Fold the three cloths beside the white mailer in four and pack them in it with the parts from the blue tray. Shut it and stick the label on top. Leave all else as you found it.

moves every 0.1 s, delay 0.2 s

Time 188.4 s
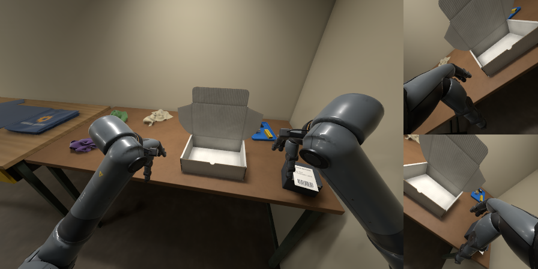C534 R561578333501600499515501599096t517487622i529606624m506607625r482607621e605593266 L457592344500600501485501401096t517513622i529394623m506393625r482393621e409611276 E509534

hold
E510503
E535511
E568521
E598530
E615535
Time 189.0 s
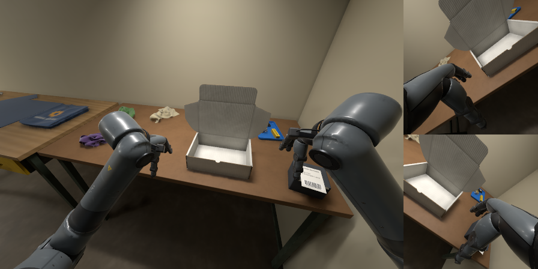C536 R573577326500600499527501596096t517487622i529606624m506607625r482607621e608592254 L471591349500600501473501404096t517513622i529394623m506393625r482393621e416610287 E516536

E613534
E592528
E558518
hold
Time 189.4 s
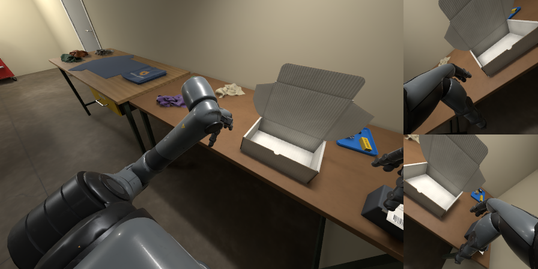C544 R609574283500600499568501574096t517487622i529606624m506607625r482607621e608589203 L528588350501600501433501426096t517513622i529394623m506393625r482393621e451607320 E543544

hold
hold
hold
hold
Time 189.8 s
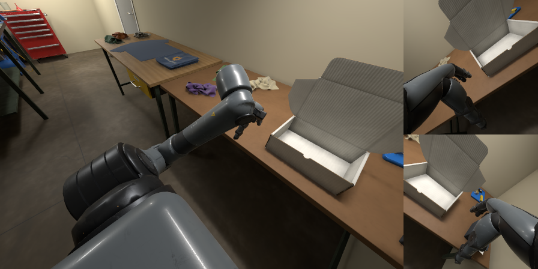C546 R614573272500600499575501567096t517487622i529606624m506607625r482607621e605589193 L540588347501600501426501433096t517513622i529394623m506393625r482393621e460606325 E549546

hold
R500499500
R500496500e500496500 L500496500e500496500
R500489500e500489500 L500489500e500489500
R500482500e500482500 L500481500e500482500
R499476499e501478501 L499476499e502478501
R499473499e502476503 L499473499e504477503
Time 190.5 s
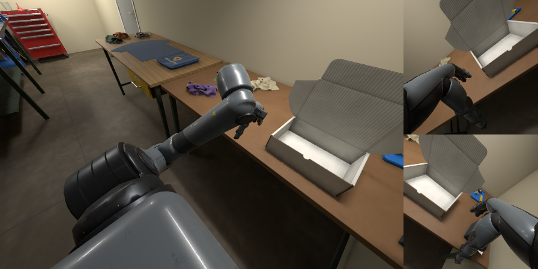C546 R614573272500600499575501567096t517487622i529606624m506607625r482607621e605587193 L540588347501600501426501433096t517513622i529394623m506393625r482393621e460605325 E549546

R500476500e501478502 L500476500e503478502
R501480501e500480500 L501479501e500479500
R500481500e499480500 L500480500e499479499
R499479499e500479499 L500479500e499479499
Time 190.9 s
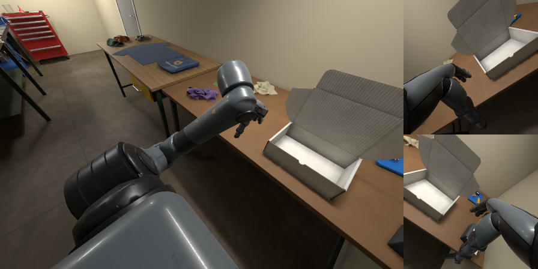C546 R614571272500600499575501567096t517487622i529606624m506607625r482607621e605587194 L540586347501600501426501433096t517513622i529394623m506393625r482393621e461604326 E549546

R499478499e500478499 L500479500e499479500
R500479500e500479500 L500479500e500479500
R501481501e499480499 L500481500e498480499
R500488500e498484496 L500487500e495483497
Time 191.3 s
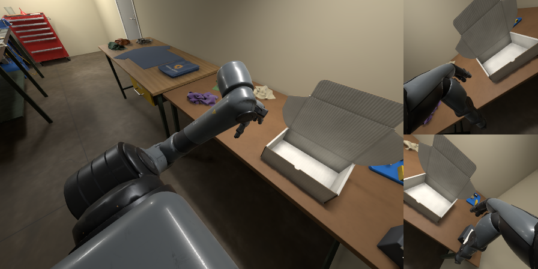C546 R614572272500600499575501567096t517487622i529606624m506607625r482607621e605587194 L540586347501600501426501433096t517513622i529394623m506393625r482393621e461604326 E549546

R500495500
hold
R500500500
hold
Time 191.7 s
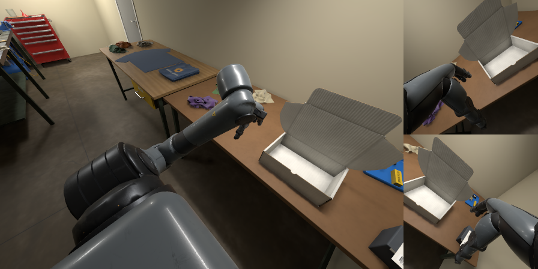C546 R614574273500600499575501567096t517487622i529606623m506607625r482607621e605589193 L540588347501600501426501433096t517513622i529394623m506393625r482393621e460606325 E549546

hold
hold
B501500504
B502500512
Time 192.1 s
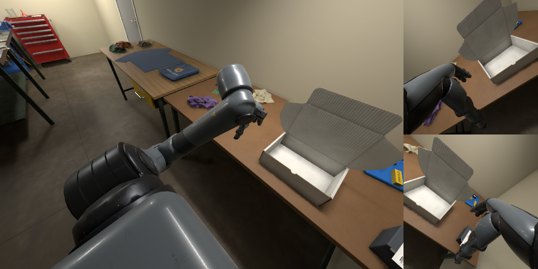C546 R614573272500600499575501567096t517487622i529606623m506607625r482607621e605589193 L540588347501600501426501433096t517513622i529394623m506393625r482393621e460606325 E549546

B502500521
B503500529
L498500501 B505500536
R499499501 B506500543
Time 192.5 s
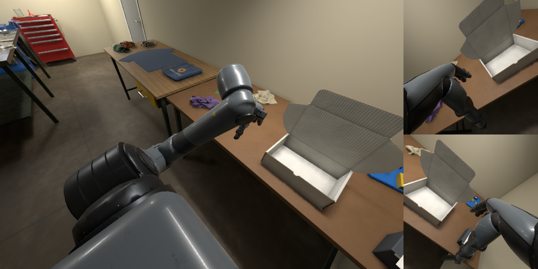C546 R614573272500600499575501567096t517487622i529606623m506607625r482607621e605589195 L540588347500600501426501433096t517513622i529394623m506393625r482393621e459606325 E549546

B506500549
R500500501 B507500555
B508500560
B508501566
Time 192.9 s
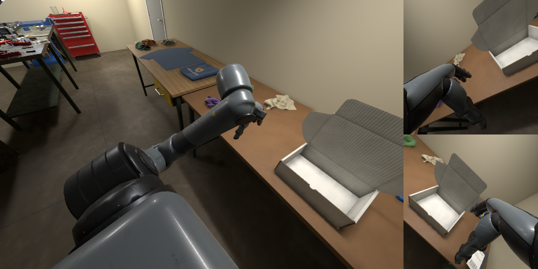C546 R614573273500600499575501567096t517487622i529606623m506607625r482607621e605589196 L540588347500600501426501433096t517513622i529394623m506393625r482393621e458606325 E549546

L499500501 B509501571
R499499501 B510501575
B510501578
B510501581
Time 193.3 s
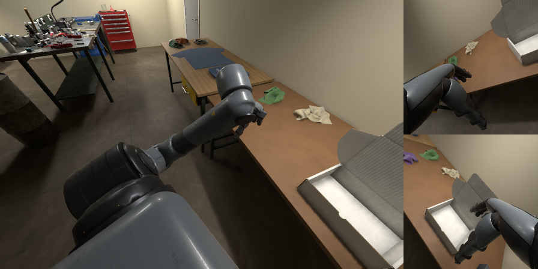C546 R614573273500600499575501567096t517487622i529606623m506607625r482607621e605589194 L540588347501600501426501433096t517513622i529394623m506393625r482393621e460606325 E549546

B511501584
R499500500 B511501585
B511501585
L499500500 B511501585
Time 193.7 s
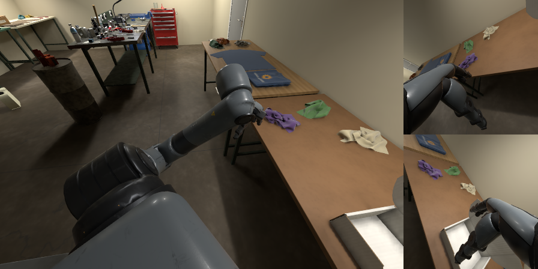C546 R613573273500600499575501567096t517487622i529606623m506607625r482607621e605589194 L540588347501600501426501433096t517513622i529394623m506393625r482393621e460606325 E549546

B511501583
B511501582
B510501578
B509501576
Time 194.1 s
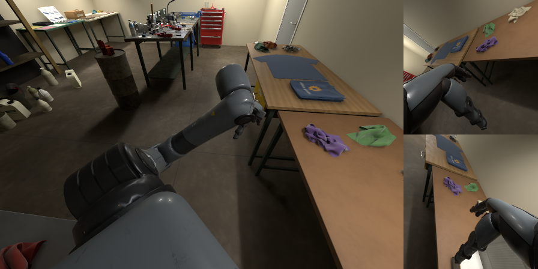C546 R613573273500600499575501567096t517487622i529606623m506607625r482607621e606589197 L539588347501600501426501433096t517513622i529394623m506393625r482393621e457606324 E549546

L500499499 B509501572
B509501567
B508501562
B507501556
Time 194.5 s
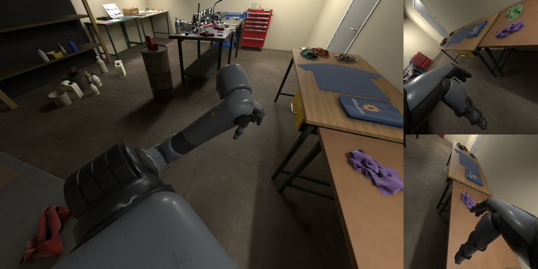C546 R613573273500600499575501567096t517487622i529606623m506607625r482607621e605589194 L540588347501600501426501433096t517513622i529394623m506393625r482393621e460606325 E549546

R500499498 B507501550
R500499498 B506501544
B505501536
L501500499 B503501529
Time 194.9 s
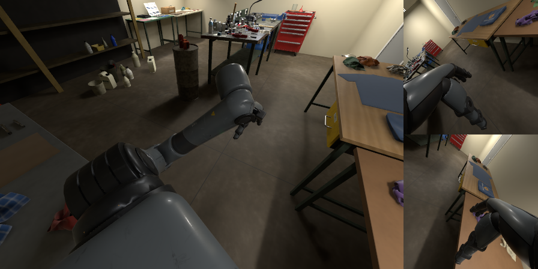C546 R614573273500600499575501567096t517487622i529606623m506607625r482607621e605589195 L540588347501600501426501433096t517513622i529394623m506393625r482393621e459606325 E549546

R500500499 B502501522
R500500498 B502501515
L501499499
B504501501
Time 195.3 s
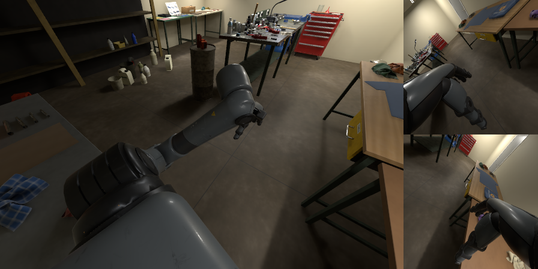C546 R614573273500600499575501567096t517487622i529606623m506607625r482607621e605589194 L540588347501600501426501433096t517513622i529394623m506393625r482393621e460606325 E549546

B511501499
B520500499
B529500497
B538500496
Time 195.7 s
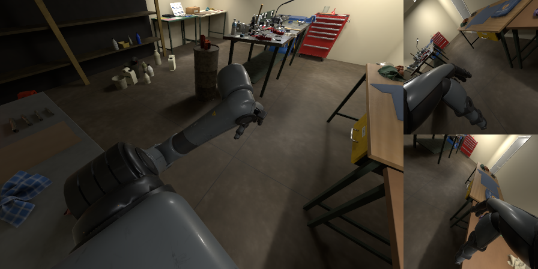C546 R614573273500600499575500567096t517487622i529606623m506607625r482607621e606589194 L540587347501600501426501433096t517513622i529394623m506393625r482393621e461606326 E549546

B546500496
B553500496
B558500496
B563499496
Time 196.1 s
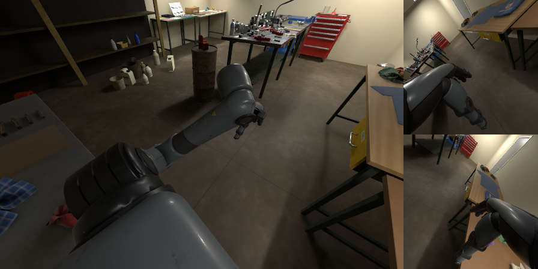C546 R614573273500600499575501567096t517487622i529606623m506607625r482607621e607589195 L540588347501600501426501433096t517513622i529394623m506393625r482393621e463606328 E549546

B566499496
B569499498
B570499500
B570499500
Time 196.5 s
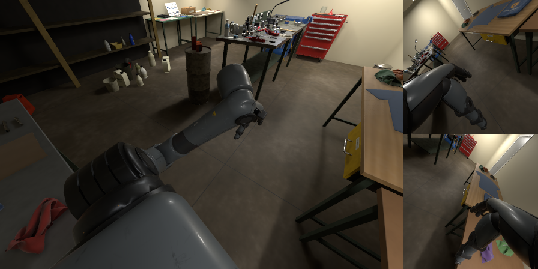C546 R614573273500600499575501567096t517487622i529606623m506607625r482607621e605589193 L540588347501600501426501433096t517513622i529394623m506393625r482393621e460606325 E549546

B568499500
B565499501
B561500501
B556500502
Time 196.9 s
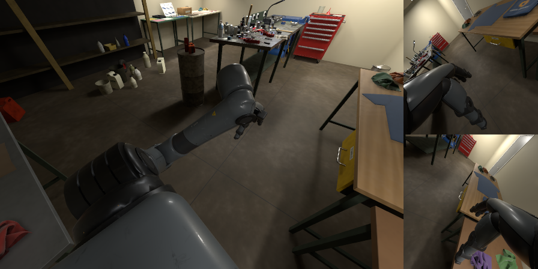C546 R614573272500600499575501567096t517487622i529606623m506607625r482607621e607589195 L540588347500600501426501433096t517513622i529394623m506393625r482393621e463606327 E549546

B549500501
B541500500
B533500500
B525500500
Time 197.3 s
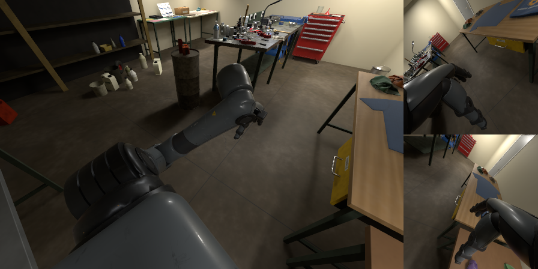C546 R613574272500600499575501567096t517487622i529606623m506607625r482607621e605589194 L540588347500600500426501433096t517513622i529394623m506393625r482393621e461606326 E549546

B515500500
B506500500
B501500497
B501500490
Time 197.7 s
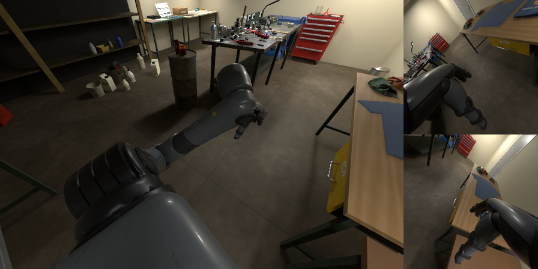C546 R613574272500600499575501567096t517487622i529606623m506607625r482607621e604589193 L540588347500600500426500433096t517513622i529394623m506393625r482393621e460606325 E549546

B502500481
B503500473
R503501500 B504499465
L501500499 B506499458
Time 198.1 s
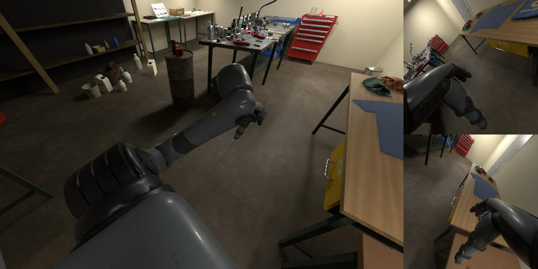C546 R614573273500600499575501567096t517487622i529606623m506607625r482607621e605589192 L540588347501600501426501433096t517513622i529394623m506393625r482393621e462606326 E549546

R500500498 B507499452
R500500498 B507499446
L501500500 B507499440
B508499435
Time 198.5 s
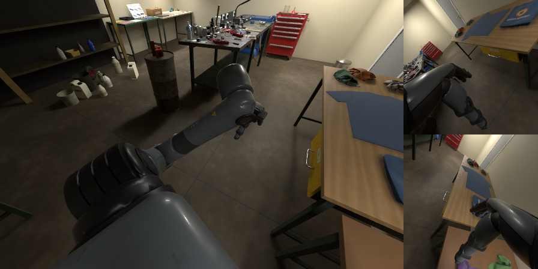C546 R614573272500600499575501567096t517487622i529606623m506607625r482607621e604589191 L540588347501600501426501433096t517513622i529394623m506393625r482393621e463606326 E549546

L501500499 B509499430
R501500499 B510499425
B510499423
B510499420
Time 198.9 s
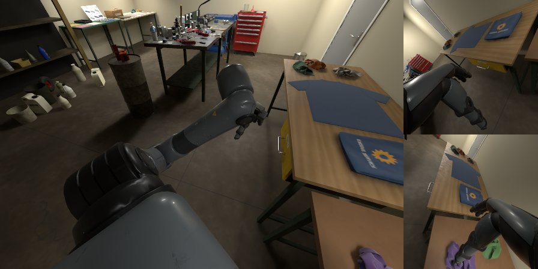C546 R614573272500600499575501567096t517487622i529606623m506607625r482607621e605589193 L540588347501600501426501433096t517513622i529394623m506393625r482393621e461606325 E549546

B510499417
B511499416
B511499416
B511499416
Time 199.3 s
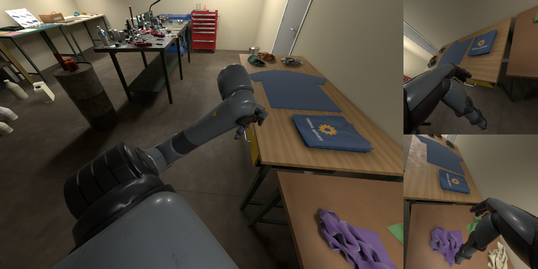C546 R614573272500600499575501567096t517487622i529606623m506607625r482607621e604589189 L540588347501600501426501433096t517513622i529394623m506393625r482393621e464606326 E549546

B510499417
B510499420
B510499421
B510499424
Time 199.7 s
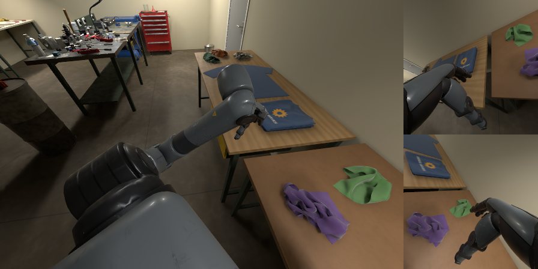C546 R614573272500600499575501567096t517487622i529606623m506607625r482607621e604589189 L540588347500600501426501433096t517513622i529394623m506393625r482393621e464606326 E549546

B509499428
B508499432
B508499437
B507499443
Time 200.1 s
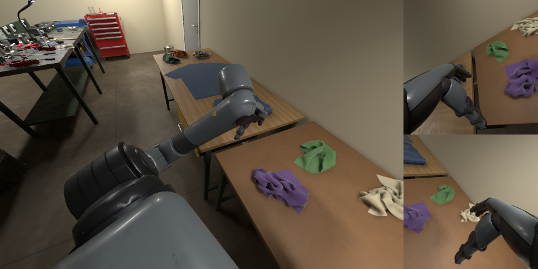C546 R614573272500600499575501567096t517487622i529606623m506607625r482607621e604589190 L540588347500600501426501433096t517513622i529394623m506393625r482393621e463606326 E549546

B506499450
R499500501 B506499456
B505499463
L499500501 B504499470
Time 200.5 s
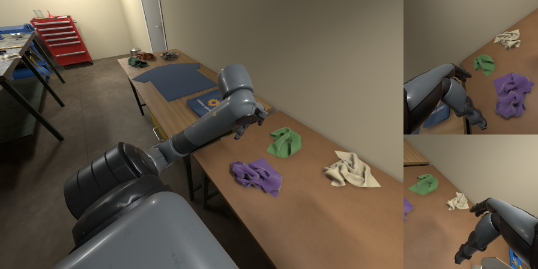C546 R614573272500600499575501567096t517487622i529606623m506607625r482607621e604589191 L540588347500600501426501433096t517513622i529394623m506393625r482393621e462606326 E549546

B503499477
B502499485
R499499501 L498500500 B500499493
hold
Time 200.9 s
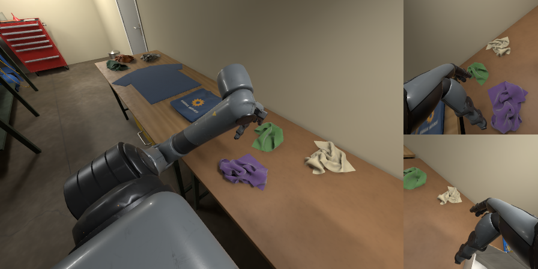C546 R614573272500600499575501567096t517487622i529606623m506607625r482607621e604589193 L540588347500600501426501433096t517513622i529394623m506393625r482393621e460606325 E549546

hold
R499500500
hold
hold
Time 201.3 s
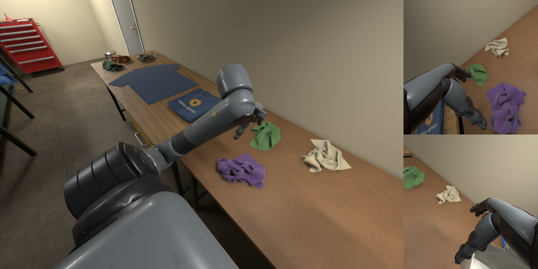C546 R614573272500600499575501567096t517487622i529606623m506607625r482607621e605589193 L540588347501600501426501433096t517513622i529394623m506393625r482393621e460606325 E549546

hold
hold
B500500500 E496500
E477501
E446504
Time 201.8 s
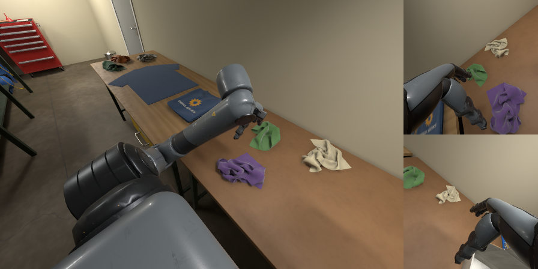C546 R613573273500600499574501567096t517487622i529606623m506607625r482607621e605589194 L539588347501600501426501433096t517513622i529394623m506393625r482393621e459606325 E548546

E413506
E389508
E383509
E395508
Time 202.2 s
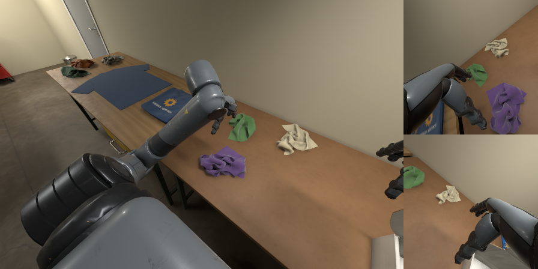C547 R596573305500600499551501586096t517487622i529606623m506607625r482607621e611588227 L503587354500600501449501414096t517513622i529394623m506393625r482393621e434606309 E531547

E425506
hold
hold
hold
